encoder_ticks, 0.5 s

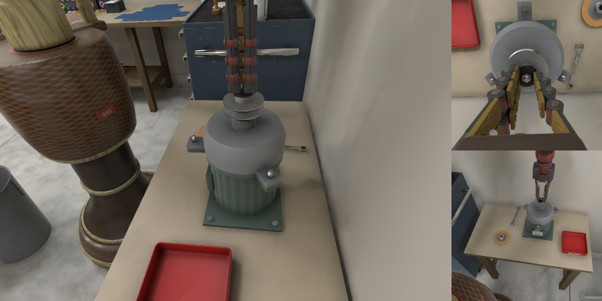R joints -1 23 28 74 0 55 155, 688 9 1018, 0 0 -100, -44 90 0, 21. Torso joints 254. Camera 881 -316 1191, -45 60 -66, 83 55 -6
2040,2310,2364,2889,2049,2672,3807,21,254

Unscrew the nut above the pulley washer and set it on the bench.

2040,2312,2367,2890,2048,2664,3808,7,254
